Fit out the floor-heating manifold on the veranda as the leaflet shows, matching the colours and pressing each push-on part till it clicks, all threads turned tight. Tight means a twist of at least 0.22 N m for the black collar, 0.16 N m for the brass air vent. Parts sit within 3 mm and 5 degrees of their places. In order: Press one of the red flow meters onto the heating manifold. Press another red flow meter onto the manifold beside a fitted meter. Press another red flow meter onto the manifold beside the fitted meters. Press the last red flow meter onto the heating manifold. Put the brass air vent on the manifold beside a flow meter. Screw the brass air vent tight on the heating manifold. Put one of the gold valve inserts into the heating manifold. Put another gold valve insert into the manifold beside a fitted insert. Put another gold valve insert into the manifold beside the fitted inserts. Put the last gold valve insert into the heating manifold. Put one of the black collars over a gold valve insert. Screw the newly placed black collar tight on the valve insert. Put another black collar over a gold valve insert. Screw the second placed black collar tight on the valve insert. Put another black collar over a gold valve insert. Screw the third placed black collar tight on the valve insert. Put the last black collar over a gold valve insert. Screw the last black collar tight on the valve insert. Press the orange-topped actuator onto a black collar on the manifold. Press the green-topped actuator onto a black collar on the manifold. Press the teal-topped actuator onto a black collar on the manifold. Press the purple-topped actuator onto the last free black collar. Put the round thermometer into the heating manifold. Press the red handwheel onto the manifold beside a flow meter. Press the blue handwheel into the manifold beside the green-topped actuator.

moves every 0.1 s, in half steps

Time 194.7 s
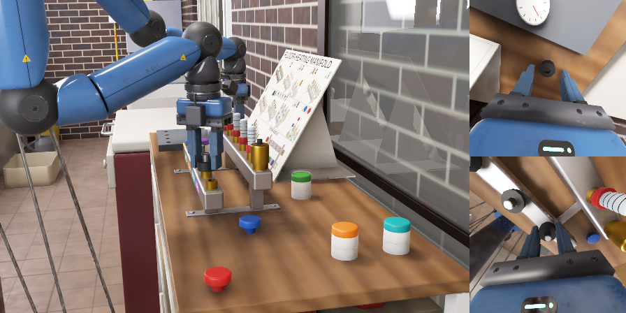C515 R485571502500600500587500451033e418533463 L499584667500600500466500594052e443507613

R498502497500568500500
R498502497500522500500
R498502497500464500500
R499498498500414500500
R500498500500394500500
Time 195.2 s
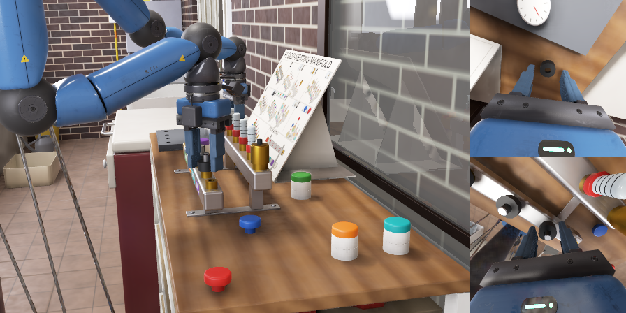C515 R484571502500600500588500453044e417533463 L499583667500600500466500594052e443507613

R500498500500390500500
R500500500500390500500
R500500500500390500500
R500500500500390500500
R500498500500390500500
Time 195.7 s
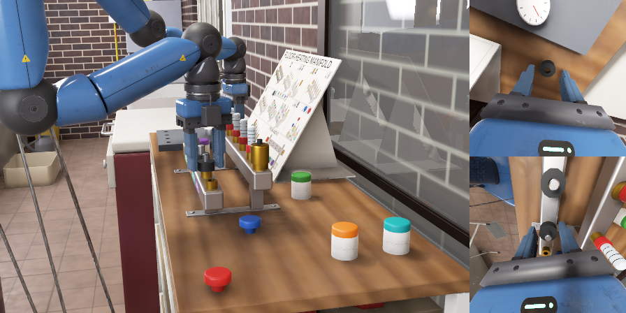C515 R484571502500600500585500553044e418533463 L499583667500600500466500594052e443507613

R500498500500390500500
R500498500500390500500
R500500500500390500500
R500500500500390500500
R499500498500390500500
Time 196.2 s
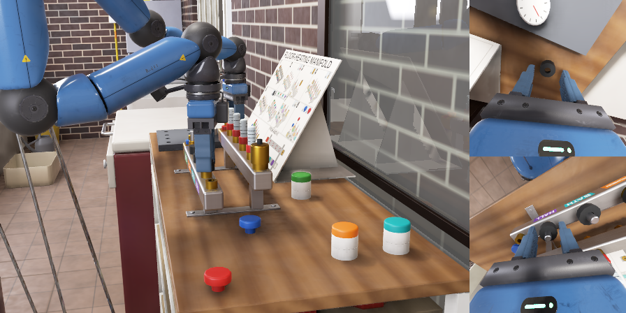C515 R484571502500600500497500600044e418533463 L499583667500600500466500594052e443507613

R499500498500390500500
R500500500500390500500
R500498500500390500500
R500498500500390500500
R500500500500390500500
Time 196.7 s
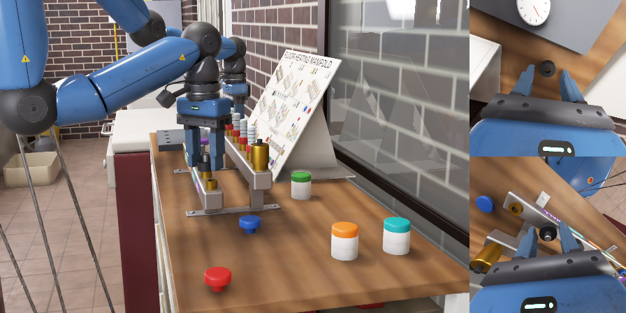C515 R484571502500600500412500548044e417533463 L499583667500600500466500594052e443507613

R500500500500390500500
R500498500500390500500
R500498500500390500500
R500500500500390500500
R499500498500390500500
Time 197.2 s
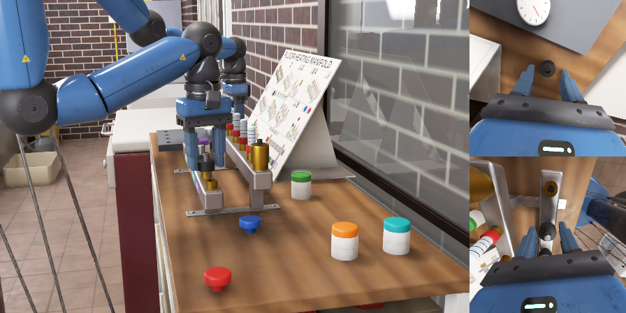C515 R484571502500600500414500448044e418533463 L499583667500600500466500594052e443507613

R499500498500390500500
R498500501500390500500
R498500501500390500500
R500498500500390500500
R500498500500396500460
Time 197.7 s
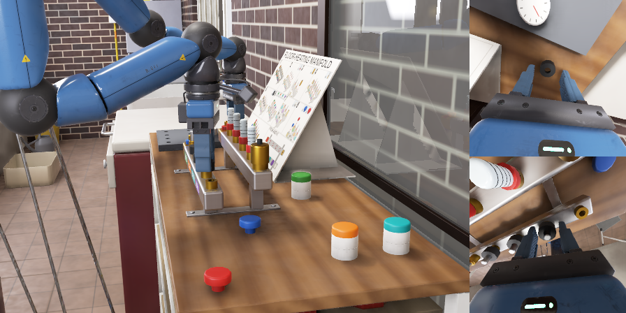C515 R484571502500600500502500400044e418533463 L499583667500600500466500594052e443507613

R500498500500434500460
R500500500500476500460
R500500500502496499465
hold
hold
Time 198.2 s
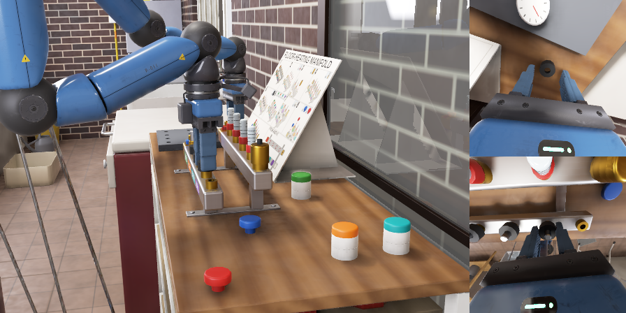C515 R484571502500600500531500405033e417533463 L499583667500600500466500594052e443507613

hold
hold
R500500497500546500500
R500500497500592500500
R500500497500610500500
R500500497500612500500
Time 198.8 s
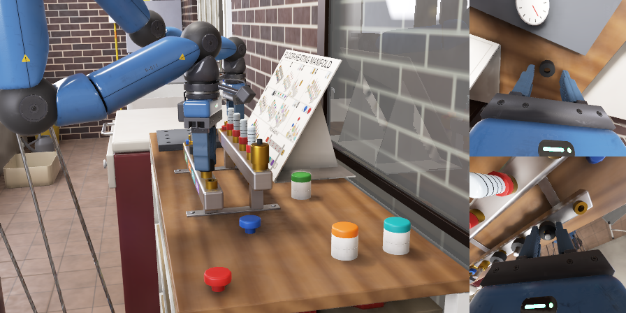C515 R484571502500600500467500405033e417533463 L499584667500600500466500594052e443507613

R500500497500612500500
R500500497500612500500
R500500497500610500500
R499500496500610500500
R499500496500612500500
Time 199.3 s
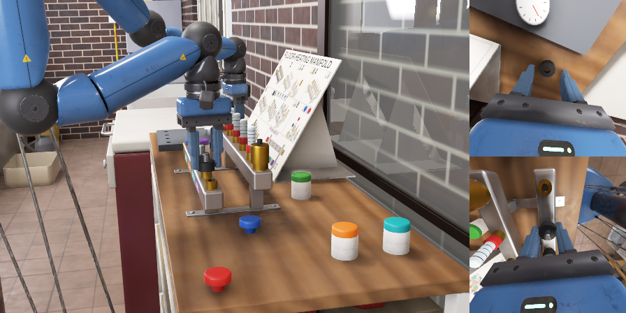C515 R484571502500600500402500480033e418533463 L499584667500600500466500594052e443507613

R499500496500612500500
R499500496500612500500
R499500496500612500500
R498500497500612500500
R496500495500610500500
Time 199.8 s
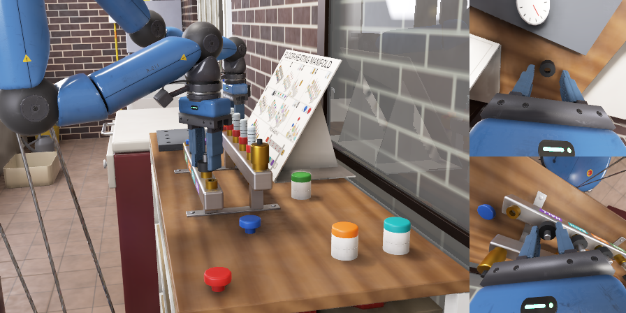C515 R485571502500600500434500575033e418533463 L499584667500600500466500594052e443507613

R496500495500610500500
R496500495500612500500
R498500497498612501500
R498500497498612501500
R496500498500612500500
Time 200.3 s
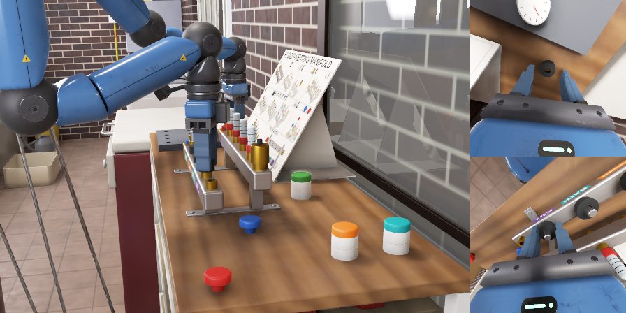C515 R485571502500600500531500595033e418533463 L499584667500600500466500594052e443507613

R496500498498610501500
R496500498498610501500
R496500498500610500500
R496500498500610500500
R497500500498610501500
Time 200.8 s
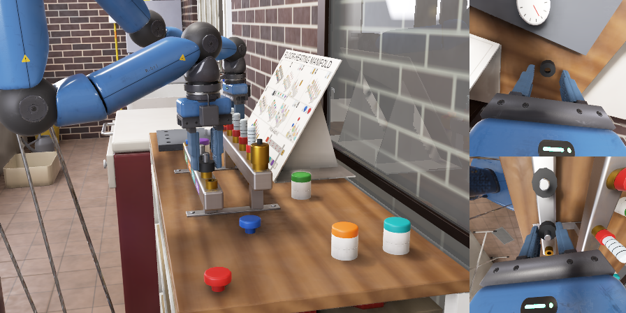C515 R485571502500600500598500521033e417533463 L499584667500600500466500594052e443507613

R497500500500610500500
R497500500500610500500
R499500498501610502500
R499500498500602500511
R499500498500566500500
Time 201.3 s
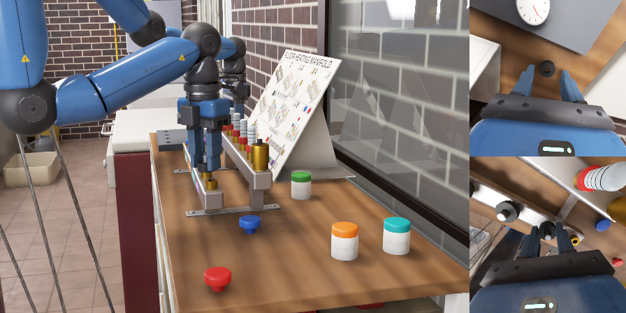C515 R484571502500600500572500431033e417533463 L499584667500600500466500594052e443507613

R499500498501520502500
R499500498500462500500
R499500498500414500500
R500500500500392500500
R500500500500390500500
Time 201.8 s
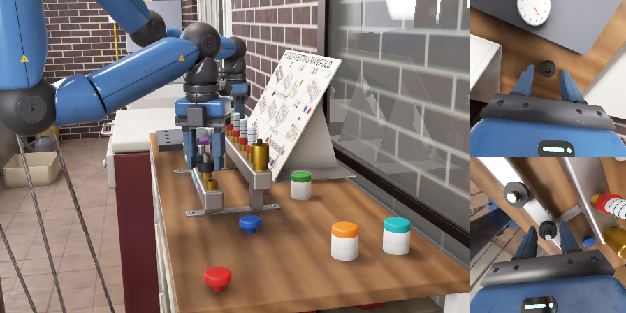C515 R484571502500600500598500483044e417533463 L499583667500600500466500594052e443507613

R501498502500390500500
R500498500500390500500
R500500500498390501500
R500500500498390501500
R500498500500390500500
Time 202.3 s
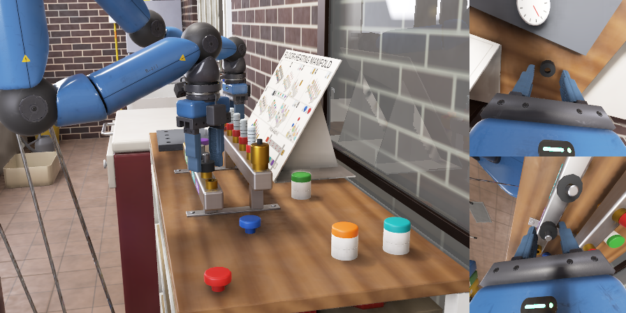C515 R484571502500600500572500569044e418533463 L499583667500600500466500594052e443507613

R500500500500390500500
R500500500500390500500
R500500500500390500500
R499500498500390500500
R499500498500390500500
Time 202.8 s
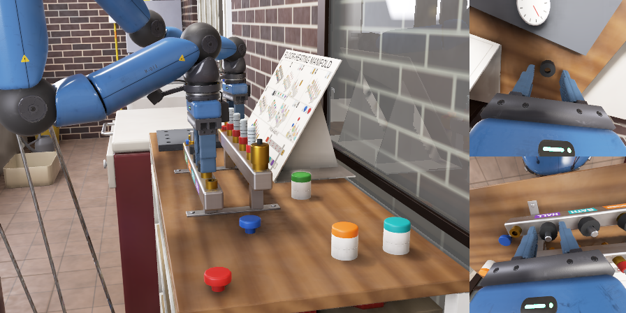C515 R484571502500600500467500594044e417533463 L499583667500600500466500594052e443507613

R500498500500390500500
R500498500500390500500
R500500500500390500500
R500500500500390500500
R500500500500390500500
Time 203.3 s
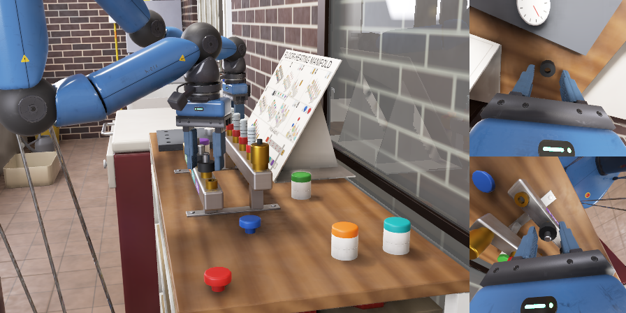C515 R484571502500600501402500519044e417533463 L499583667500600500466500594052e443507613

R500500500500390500500
R500500500499390498500
R499498498499390498500
R497498500500390500500
R500500500500390500500
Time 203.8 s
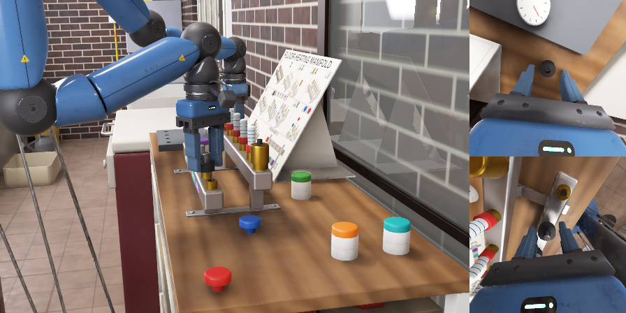C515 R484571502500600500434500424044e417533463 L499583667500600500466500594052e443507613

R500500500500390500500
R500500500500390500500
R500500500500390500500
R500500500500398500460
R500498500500436500460
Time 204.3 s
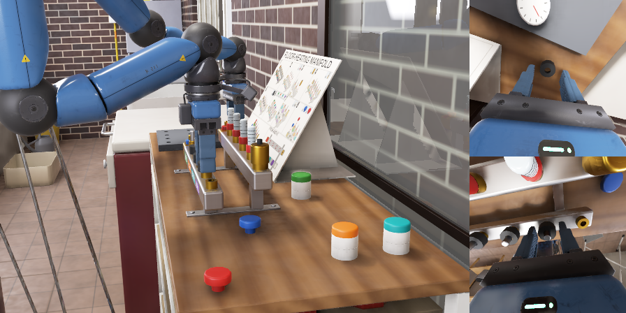C515 R484571502500600500526500403044e417533463 L499583667500600500466500594052e443507613

R500498500500476500460
R500500500500494500500
R499500498500498500461
hold
R499500498
hold
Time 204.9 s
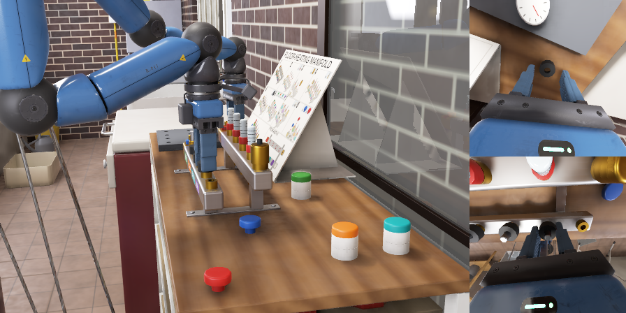C515 R484571502500600500531500405033e418533463 L499584667500600500466500594052e443507613

hold
R499500498500548500500
R499500498500594500500
R499500498500610500500
R500500497500610500500
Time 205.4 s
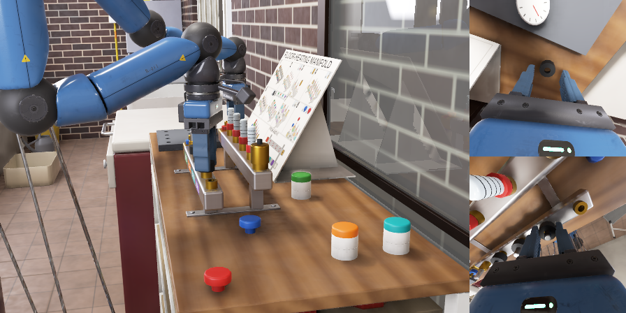C515 R484571502500600500466500406033e417533463 L499584667500600500466500594052e443507613

R500500497500610500500
R500500497500610500500
R500500497500610500500
R499500496500610500500
R499500496500610500500
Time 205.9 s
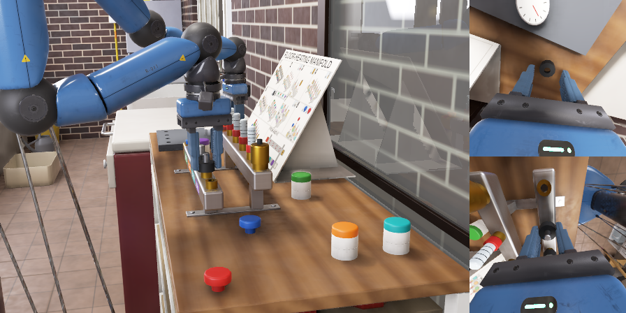C515 R484571502500600500404500471033e417533463 L499584667500600500466500594052e443507613

R498500497500610500500
R498500497500610500500
R498500497500610500500
R498500497500610500500
R498500497500610500500
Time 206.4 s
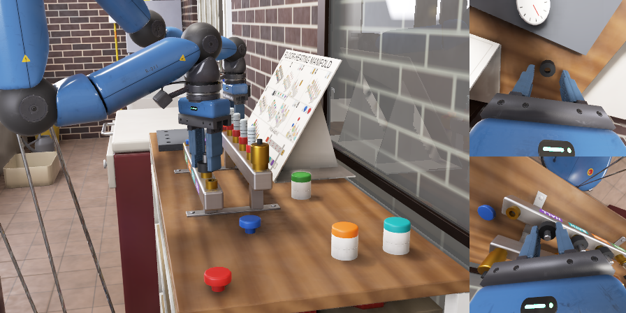C515 R485571502500600500434500575033e417533463 L499584667500600500466500594052e443507613

R498500497500610500500
R498500497500610500500
R498500497500610500500
R498500497500610500500
R498500497501610502500
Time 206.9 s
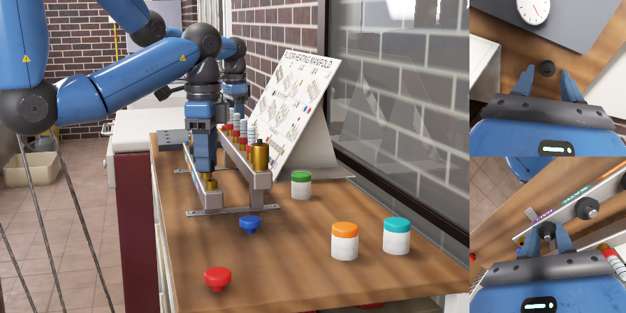C515 R485571502500600500532500595033e417533463 L499584667500600500466500594052e443507613

R498500497501610502500
R498500497500610500500
R496500498500610500500
R496500498500610500500
R499500498500610500500
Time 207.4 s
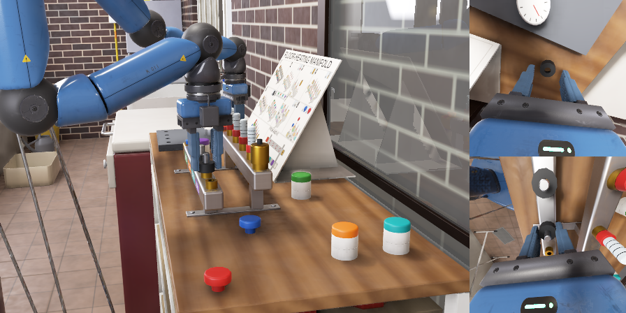C515 R485571502500600500598500520033e418533463 L499584667500600500466500594052e443507613

R499500498500610500500
R499500498500604500500
R499500498500578500500
R499500498500552500500
R499500498500540500500
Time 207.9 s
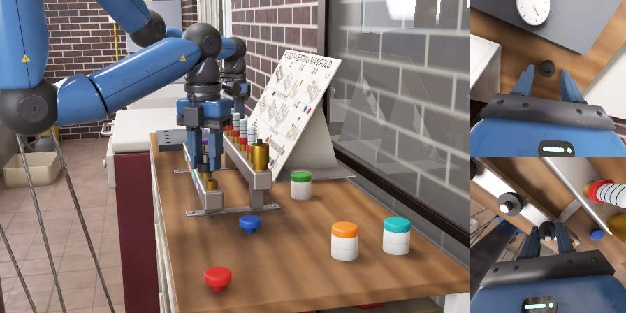C515 R484571502500600500586500449033e417533463 L499584667500600500466500594052e443507613

R499500498500536500500
R499500498500536500500
R499500498500534500511
R499500498500524500500
R499500498500504500500
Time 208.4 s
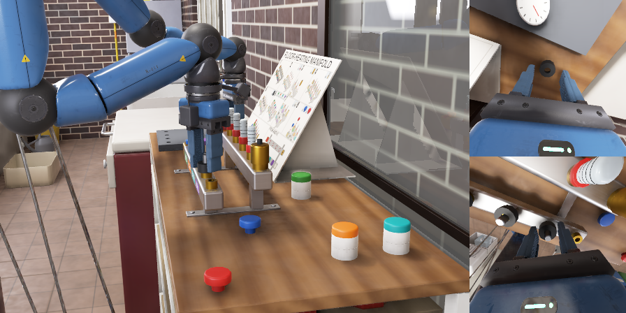C515 R484571502500600500569500427044e417533463 L499584667500600500466500594052e443507613

R499500498500458500500
R500500500500418500500
R500500500500424500500
R501498502500450500500
R500498500500462500500
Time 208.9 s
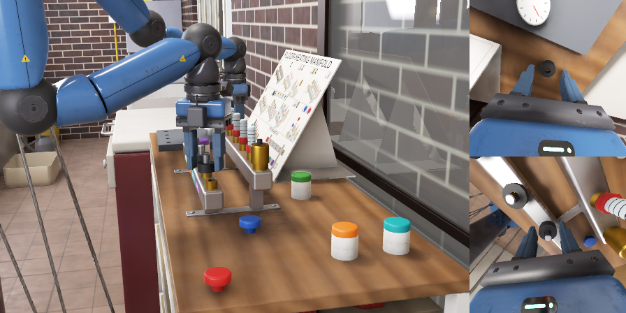C515 R484571502500600500596500474044e417533463 L499583667500600500466500594052e443507613

R500500500500464500500
R500500500500464500500
R500500500500458500500
R500500500500434500500
R500500500500406500500
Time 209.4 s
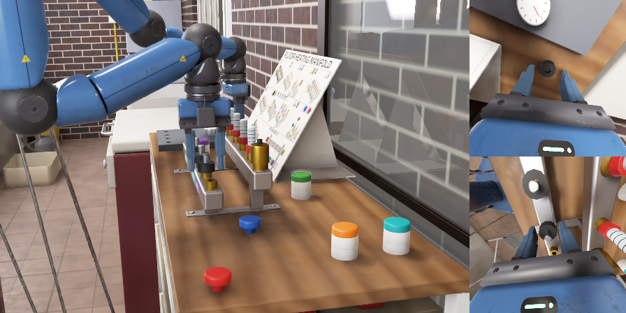C515 R484572502500600500599500514044e418533463 L499583667500600500466500594052e443507613

R499498498500392500500
R499498498500390500500
R500500500500390500500
R500500500500390500500
R500500500500390500500
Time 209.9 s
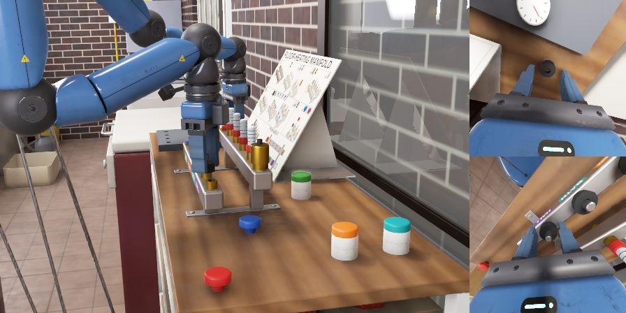C515 R484571502500600500538500592044e417533463 L499583667500600500466500594052e443507613

R500500500500390500500
R500500500500390500500
R500498500500390500500
R500498500500390500500
R500500500500390500500
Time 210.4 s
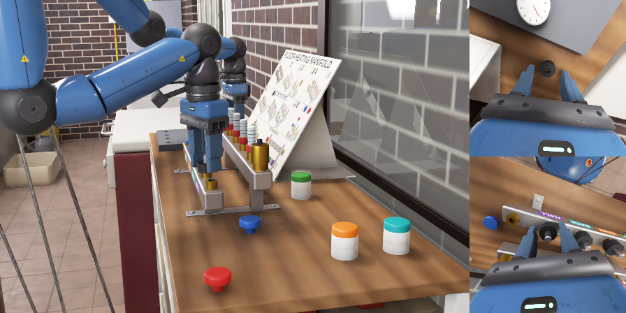C515 R484571502500600500431500573044e417533463 L499583667500600500466500594052e443507613

R499500498500390500500
R499500498500390500500
R500500500500392500500
R500498500500392500500
R500498500499390498500
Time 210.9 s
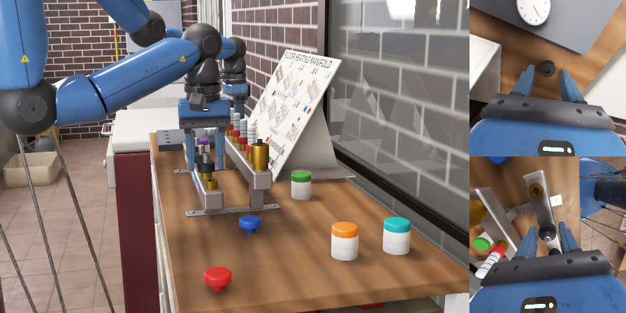C515 R484571502500600500402500478044e417533463 L499583667500600500466500594052e443507613

R500500500499390498500
R498500501500390500500
R498500501500390500500
R500500500500390500500
R499500498500390500500
